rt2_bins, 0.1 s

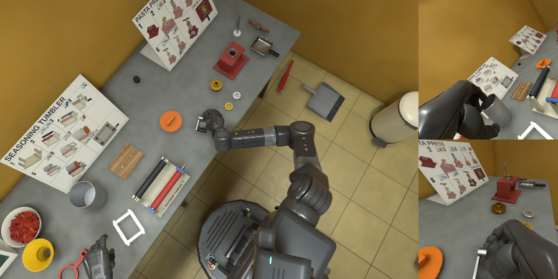R 509 -353 25, 63 13 -77, 20 -98 0, 7, tips 14 31 124, 19 61 125, 6 45 63, -10 42 56, -22 41 51. L 451 255 240, 38 -26 -89, -74 50 -46, 25, tips 15 -19 124, 15 -75 125, 6 -44 74, -10 -40 66, -21 -39 60. Base. Camera 213 5 1225, 17 -23 -96, -82 -58 -1

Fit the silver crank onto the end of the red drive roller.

0 128 128 137 128 128 128 255 129 128 128 127 128 129 128 128 128 128 128 128 127 129 128 128 128 128 128 128 128 188 128 128 128 128 128 128 128 128 128 128 128 128 128 128 128 128 128 128
